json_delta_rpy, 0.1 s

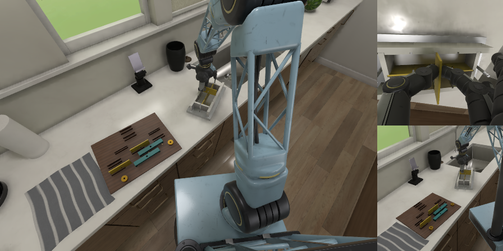R 713 21 1024, 18 -11 -98, 84 -51 21, 0, tips 0 -13 175, 30 97 176, 0 7 177, -30 94 177. Camera 11 195 1675, 55 -6 -83, -11 -99 0

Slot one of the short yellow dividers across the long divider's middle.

{"arm": {"position": {"x": -0.1, "y": -0.2, "z": -2.3}}}
